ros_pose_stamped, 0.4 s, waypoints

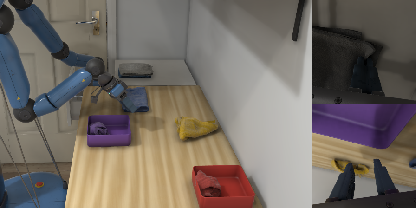R 551 -187 883, 62 -1 -78, -32 91 -26, 37. L 402 556 585, -1 -12 -99, 10 99 -12, 3. Base. Camera 453 -1630 1590, 13 89 -43, 99 -12 3
right_pose: {position: {x: 0.5515, y: -0.1871, z: 0.8832}, orientation: {x: -0.198, y: 0.923, z: -0.073, w: 0.321}}
right_gripper: {position: 0.0367}
left_pose: {position: {x: 0.4020, y: 0.5559, z: 0.5849}, orientation: {x: -0.052, y: -0.997, z: 0.060, w: 0.001}}
left_gripper: {position: 0.0026}
base: {forward: 0.0000, left: 0.0000, turn_left: 0.000}

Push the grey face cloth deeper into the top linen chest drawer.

right_pose: {position: {x: 0.5516, y: -0.1869, z: 0.8831}, orientation: {x: -0.198, y: 0.923, z: -0.073, w: 0.321}}
left_pose: {position: {x: 0.3949, y: 0.5315, z: 0.5827}, orientation: {x: -0.052, y: -0.997, z: 0.062, w: 0.003}}
left_gripper: {position: 0.0010}
base: {forward: -0.0001, left: 0.0000, turn_left: 0.001}
